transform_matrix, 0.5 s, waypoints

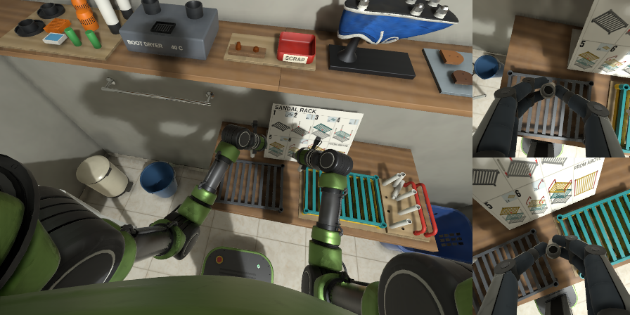R 538 -213 239, 41 -16 -90, -32 -95 3, 9, tips 0 -13 144, 12 10 144, -12 15 146. L 581 5 238, 44 4 -90, 5 -100 -2, 8, tips 0 12 143, 12 -14 145, -12 -14 146. Base. Camera 99 8 984, 48 7 -87, 15 -99 0
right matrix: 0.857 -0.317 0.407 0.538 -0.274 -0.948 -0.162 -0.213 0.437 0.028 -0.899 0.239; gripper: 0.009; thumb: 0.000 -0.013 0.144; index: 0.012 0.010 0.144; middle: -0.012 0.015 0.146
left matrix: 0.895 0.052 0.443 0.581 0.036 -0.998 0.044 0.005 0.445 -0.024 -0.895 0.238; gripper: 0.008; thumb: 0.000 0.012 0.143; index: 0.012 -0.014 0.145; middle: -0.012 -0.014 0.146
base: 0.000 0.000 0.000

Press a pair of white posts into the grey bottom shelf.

right matrix: 0.913 -0.198 0.357 0.573 -0.175 -0.980 -0.096 -0.177 0.369 0.025 -0.929 0.174; gripper: 0.000; thumb: 0.000 0.006 0.136; index: 0.012 -0.005 0.137; middle: -0.012 -0.010 0.133
left matrix: 0.843 0.402 0.357 0.578 0.336 -0.912 0.234 0.128 0.419 -0.078 -0.905 0.175; gripper: 0.000; thumb: 0.000 -0.019 0.124; index: 0.012 0.017 0.127; middle: -0.012 0.019 0.127
